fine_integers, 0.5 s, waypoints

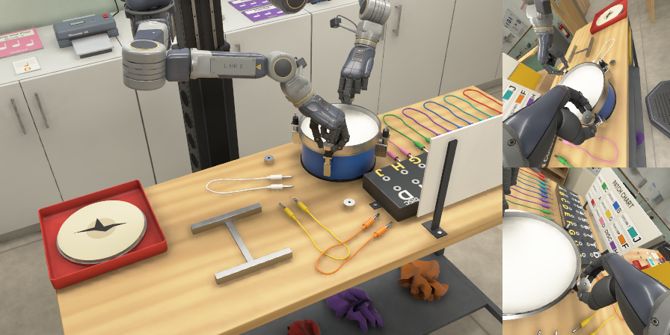R 520 40 132, 1 -1 -100, 72 70 0, 19, tips 15 31 124, 24 65 125, 5 64 125, -10 41 57, -21 40 52. L 364 232 133, -1 0 -100, -51 86 0, 30, tips 15 -24 124, 24 -69 125, 6 -70 125, -10 -40 62, -21 -39 56. Base. Camera 1361 -613 866, -71 37 -60, 50 86 -6
51972,4033,13231,12230,28841,-62,1860,1503,3091,12363,2384,6499,12514,532,6404,12461,-965,4094,5714,-2141,4024,5237,36399,23164,13329,8214,-30228,1,3004,1522,-2436,12411,2367,-6896,12504,614,-6983,12525,-1028,-4026,6187,-2140,-3925,5649,0,0,0

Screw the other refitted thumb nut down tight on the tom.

52099,4138,13326,20704,23513,20,402,1703,4957,11674,2193,5446,12207,632,5507,12160,-1047,4270,5596,-2156,4160,5110,36315,22952,13280,17186,-26160,-49,3023,1534,-2454,12414,2364,-6879,12501,611,-6965,12526,-1026,-4013,6550,-2142,-3928,5896,1,6,1
